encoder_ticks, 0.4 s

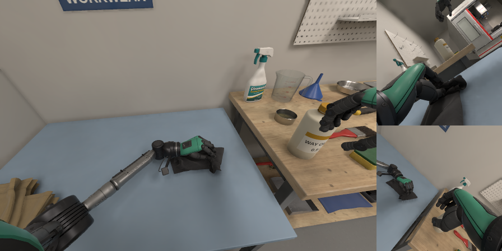R joints 67 96 -40 137 98 -51 12, 411 -213 1112, 21 15 -97, 79 55 26, 30, tips 15 24 124, 21 69 125, 4 69 125, -13 70 122, -28 72 109. L joints 30 27 -34 74 129 -53 -98, 530 30 836, 22 -76 -61, -18 59 -79, 4, tips 15 -33 125, 21 -53 126, 4 -53 127, -13 -48 122, -28 -49 110. Torso joints 253. Base. Head 14 33. Camera 137 21 1316, 75 20 -63, 24 -97 -3
2815,3136,1592,3602,3162,1471,2181,30,15,24,124,21,69,125,4,69,125,-13,70,122,-28,72,109,2394,2358,1666,2892,3520,1446,937,4,15,-33,125,21,-53,126,4,-53,127,-13,-48,122,-28,-49,110,253,0,0,2048,2207,2422

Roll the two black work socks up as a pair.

2815,3136,1592,3602,3162,1471,2180,30,15,24,124,21,69,125,4,70,125,-13,70,122,-27,73,109,2394,2358,1666,2892,3520,1446,937,27,15,-25,124,21,-69,124,4,-67,126,-13,-66,121,-28,-66,110,253,0,0,2048,2207,2422
